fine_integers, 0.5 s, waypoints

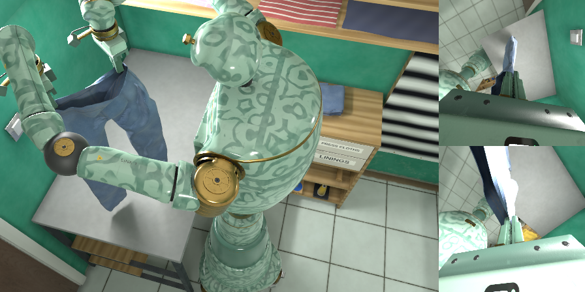R 405 -77 749, 0 1 -100, 83 -55 0, 3. L 524 96 747, 0 0 -100, 83 -56 0, 2. Base. Camera -107 565 1501, 17 -51 -84, -96 -28 -2
40475,-7722,74861,-27653,-14795,-116,327,52447,9611,74700,27764,14687,-26,218,0,0,0

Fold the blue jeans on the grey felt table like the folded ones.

37179,-4429,74212,-29134,-11460,-9,0,53086,9731,74095,29272,11380,70,217,1,6,2
